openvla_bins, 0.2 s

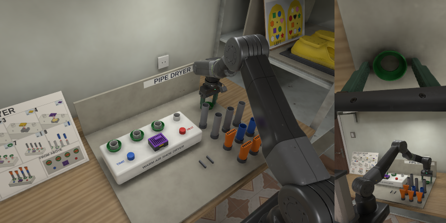R 216 -37 1171, -1 78 63, -83 35 -44, 74. Base. Camera 743, 0 -77 -63

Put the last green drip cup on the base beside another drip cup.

128 128 128 128 128 128 118 128 128 128
